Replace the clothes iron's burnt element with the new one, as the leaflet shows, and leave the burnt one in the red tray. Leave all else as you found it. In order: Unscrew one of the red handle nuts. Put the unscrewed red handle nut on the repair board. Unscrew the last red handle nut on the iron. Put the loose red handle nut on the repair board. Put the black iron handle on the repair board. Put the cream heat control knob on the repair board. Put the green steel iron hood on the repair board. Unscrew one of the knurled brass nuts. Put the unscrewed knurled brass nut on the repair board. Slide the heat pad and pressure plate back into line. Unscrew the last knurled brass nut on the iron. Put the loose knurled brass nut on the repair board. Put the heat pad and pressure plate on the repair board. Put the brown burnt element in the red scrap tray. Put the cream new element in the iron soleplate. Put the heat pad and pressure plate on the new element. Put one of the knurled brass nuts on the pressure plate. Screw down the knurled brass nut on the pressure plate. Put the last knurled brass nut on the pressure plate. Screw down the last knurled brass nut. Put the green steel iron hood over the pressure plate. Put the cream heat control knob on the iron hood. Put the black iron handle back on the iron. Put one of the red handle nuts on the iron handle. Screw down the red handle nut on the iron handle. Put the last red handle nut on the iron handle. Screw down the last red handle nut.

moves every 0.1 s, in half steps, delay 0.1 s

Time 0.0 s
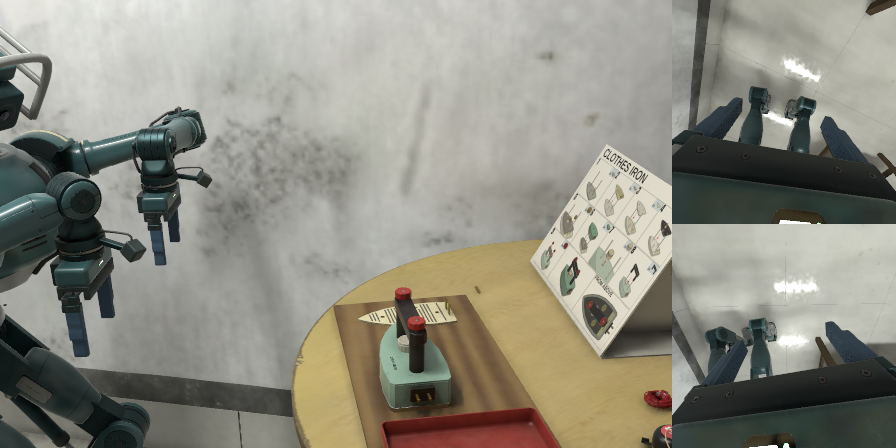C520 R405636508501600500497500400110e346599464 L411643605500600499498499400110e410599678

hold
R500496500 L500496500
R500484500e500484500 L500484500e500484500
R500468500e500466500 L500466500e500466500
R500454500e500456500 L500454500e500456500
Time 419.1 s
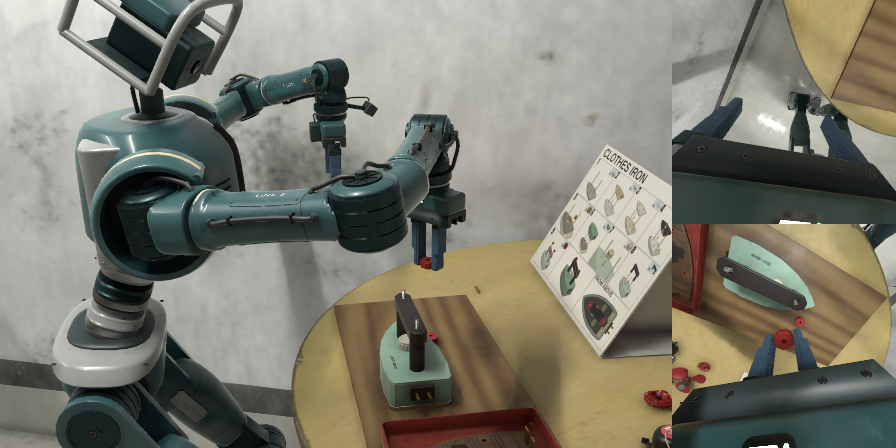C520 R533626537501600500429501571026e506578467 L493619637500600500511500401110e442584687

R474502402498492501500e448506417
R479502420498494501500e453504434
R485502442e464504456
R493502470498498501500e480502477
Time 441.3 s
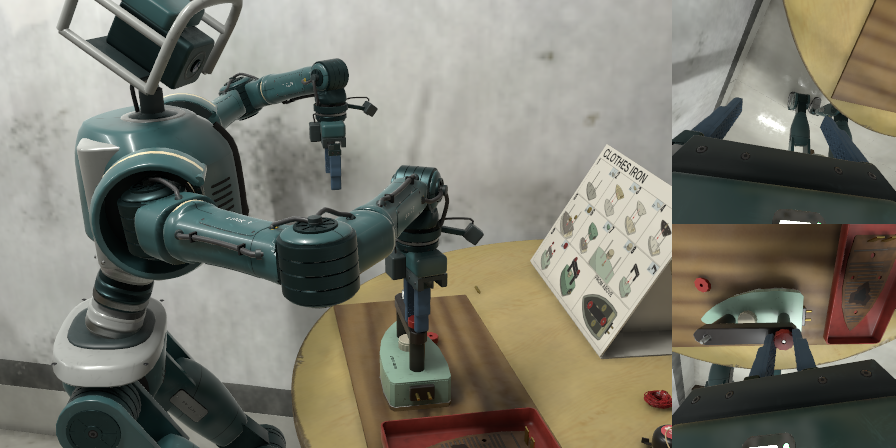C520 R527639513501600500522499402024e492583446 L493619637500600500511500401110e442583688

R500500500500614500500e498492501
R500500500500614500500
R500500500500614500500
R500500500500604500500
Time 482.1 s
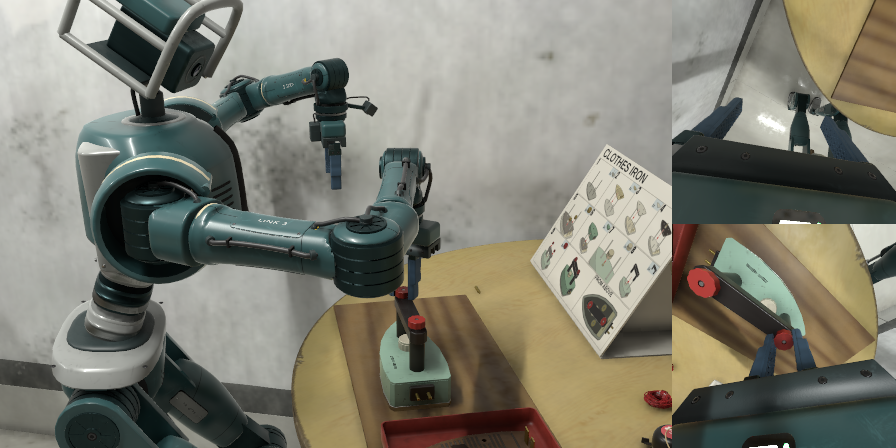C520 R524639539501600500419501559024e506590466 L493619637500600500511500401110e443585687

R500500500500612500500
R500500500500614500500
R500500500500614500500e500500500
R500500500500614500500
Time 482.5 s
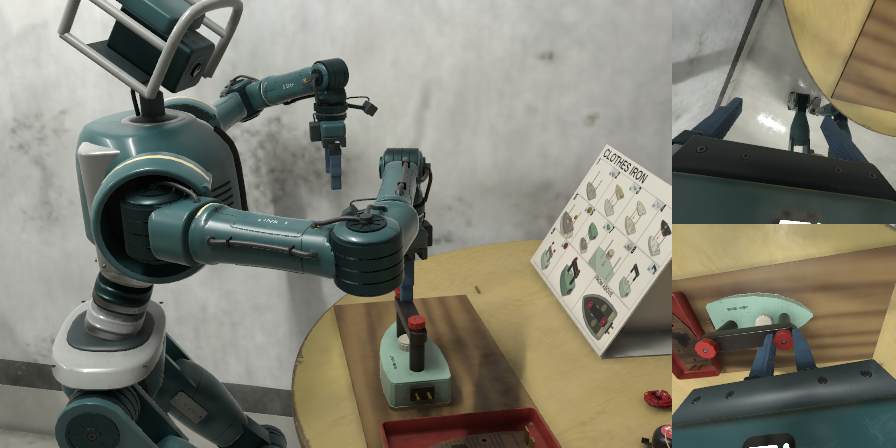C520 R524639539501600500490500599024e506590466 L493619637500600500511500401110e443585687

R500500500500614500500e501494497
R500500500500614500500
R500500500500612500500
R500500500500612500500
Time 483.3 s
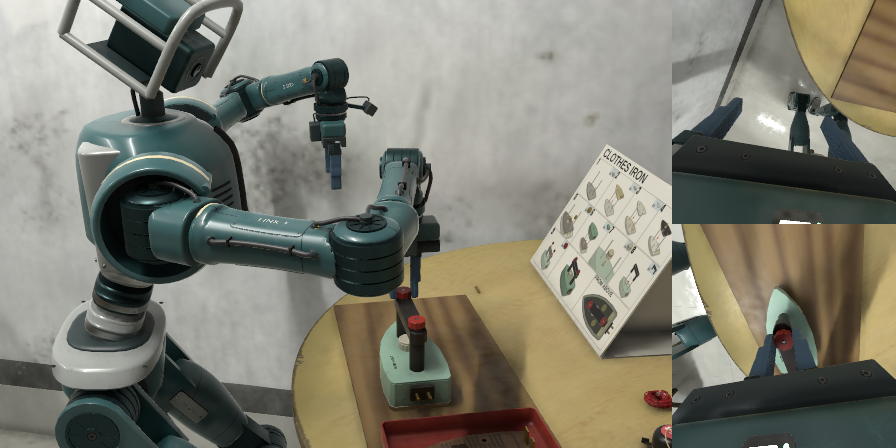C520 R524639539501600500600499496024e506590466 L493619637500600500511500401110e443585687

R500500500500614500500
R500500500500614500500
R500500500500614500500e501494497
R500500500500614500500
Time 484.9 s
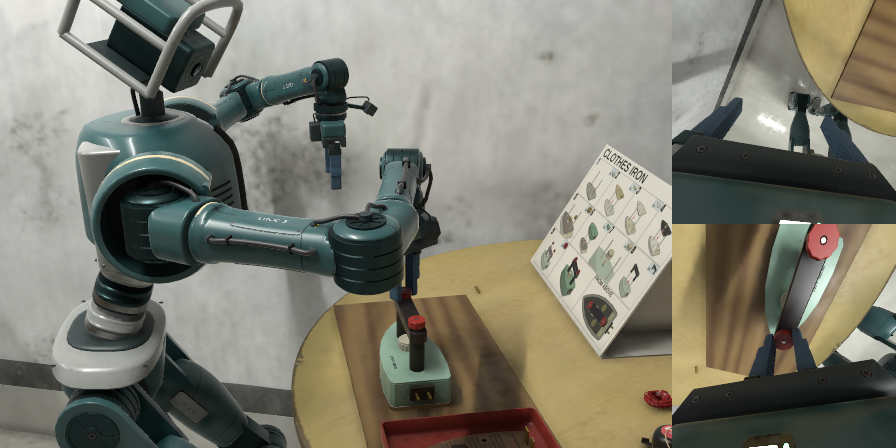C520 R524639539501600500421501439025e506589466 L493619637500600500511500401110e442584687

hold
R500496500
R500480500
R497462499
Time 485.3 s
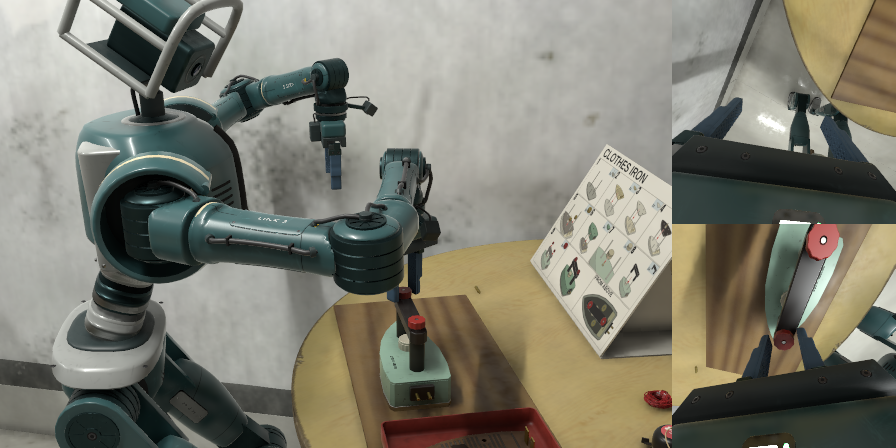C520 R524639539501600500421500439036e506589466 L493619637500600500511500401110e443584687

R492448493
R482444483500500500540
R459456466500500500540
R437470448500500500540
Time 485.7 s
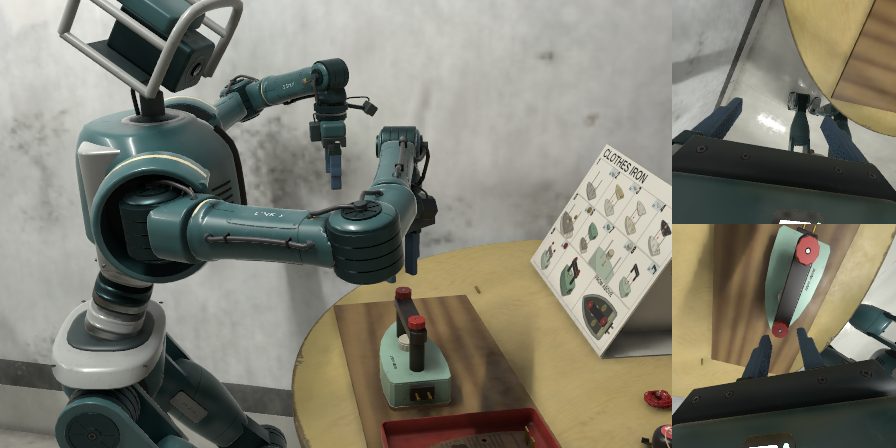C520 R522629538501600500421501439041e505585465 L493619637500600500511500401110e443584687

R425482438e460490435
R423490437e455490438
R423494437
R423494435
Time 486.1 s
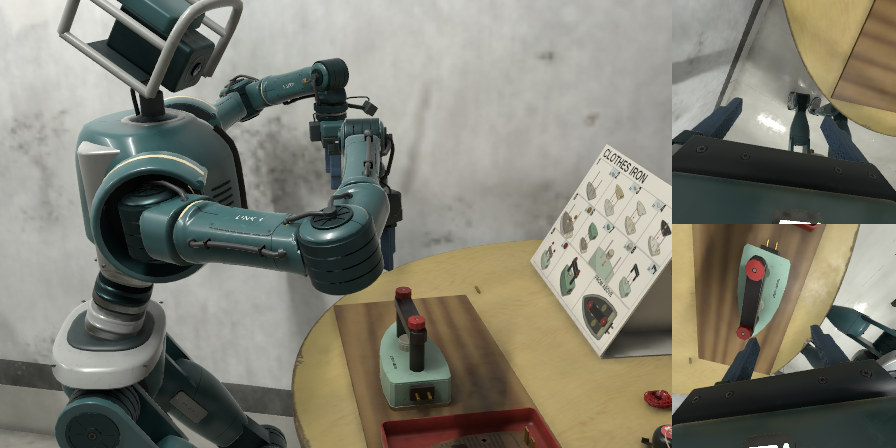C520 R506624525502600500421502439077e497582451 L493619637500600500511500401110e442585687

R424494436498500501500
R427496442
R451496460
R479498482
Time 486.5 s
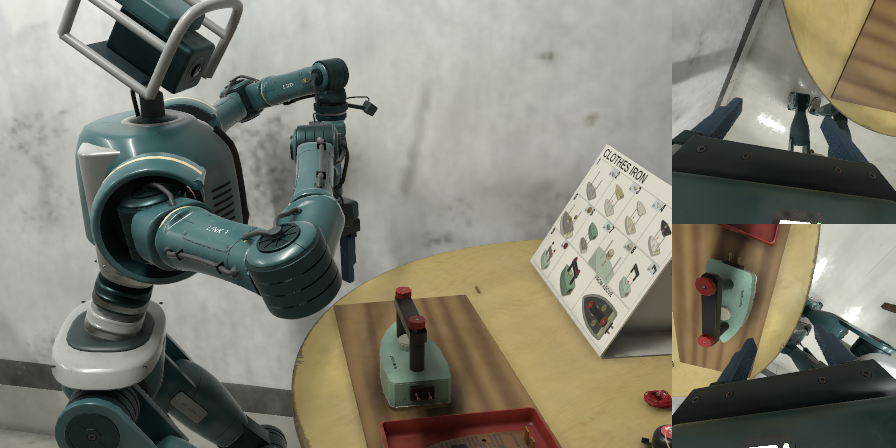C520 R490623512502600500421502439081e484583438 L493619637500600500511500401110e443585687

hold
hold
hold
hold
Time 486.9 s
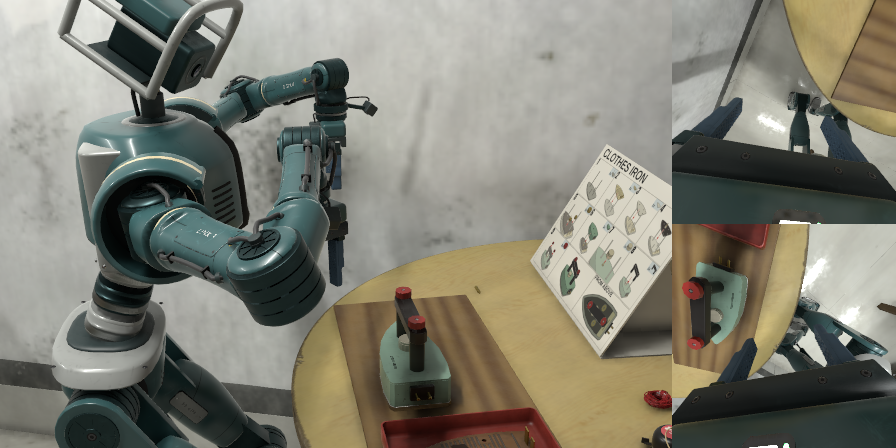C520 R487622510501600500421501439081e481583436 L493619637500600500511500401110e443585687

hold
hold
hold
hold
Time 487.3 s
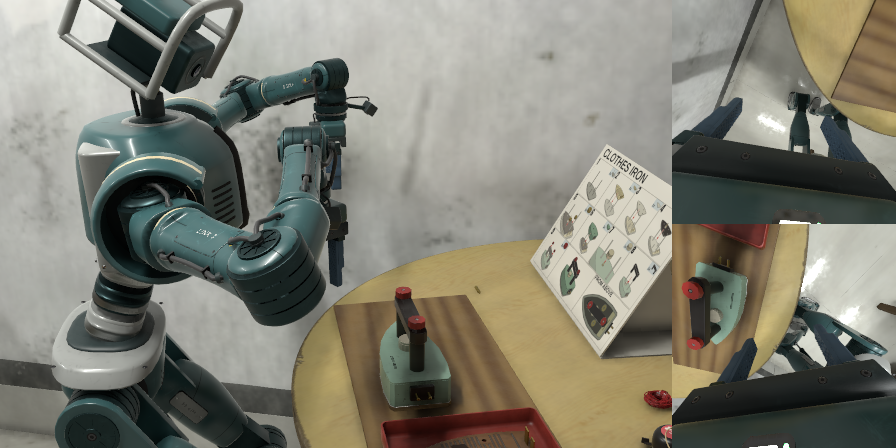C520 R487622510501600500421501439081e482583436 L493619637500600500511500401110e443585687

hold
hold
hold
hold
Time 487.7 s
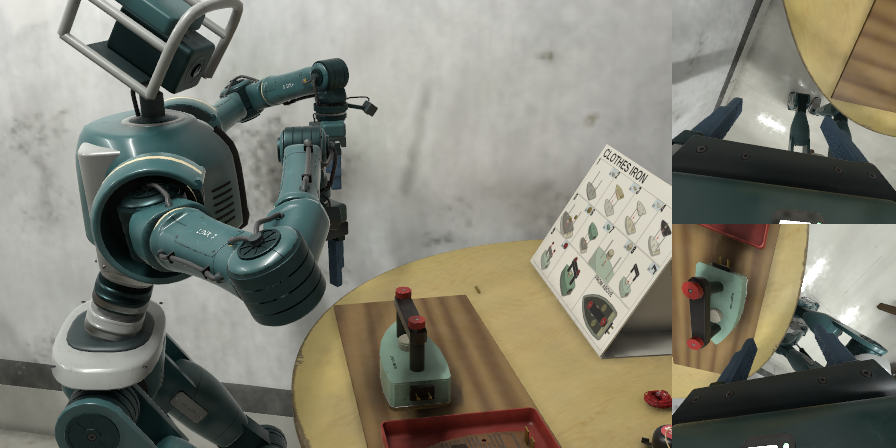C520 R487622510501600500421501439081e482583436 L493619637500600500511500401110e443585687

done
